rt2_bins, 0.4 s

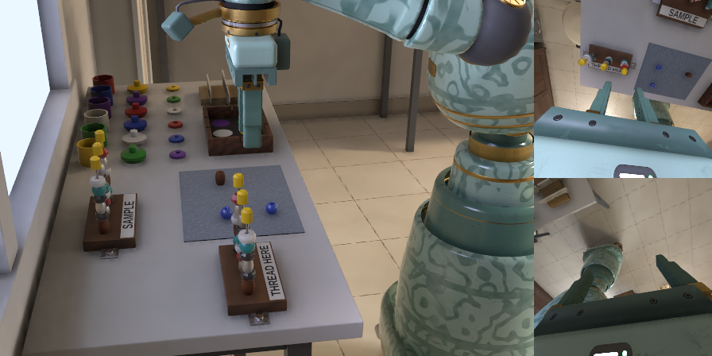R 334 -307 276, 0 0 -100, 0 -100 0, 110. L 505 524 188, 1 1 -100, 12 -99 0, 40. Camera 501 1329 520, -2 -90 -44, -100 2 -1

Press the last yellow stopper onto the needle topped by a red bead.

0 128 128 128 128 128 128 0 97 124 155 128 130 128 163
